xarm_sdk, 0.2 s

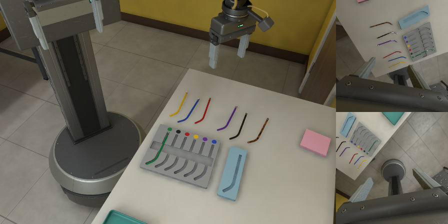R 451 -72 1187, 0 0 -100, 0 -100 0, 110. L 556 291 1048, 2 -1 -100, -3 -100 1, 87. Camera 1006 -189 1514, -57 37 -73, 54 84 0
right.set_servo_cartesian([451.2, -71.9, 1186.9, 180.0, 0.0, 0.1])
right.set_gripper_position(850)
left.set_servo_cartesian([556.3, 291.0, 1048.4, 179.3, -1.3, -2.0])
left.set_gripper_position(675)

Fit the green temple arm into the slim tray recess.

right.set_servo_cartesian([451.2, -72.1, 1187.0, 180.0, 0.0, 0.1])
left.set_servo_cartesian([558.8, 251.6, 1027.1, 177.9, -5.0, -8.9])
left.set_gripper_position(521)
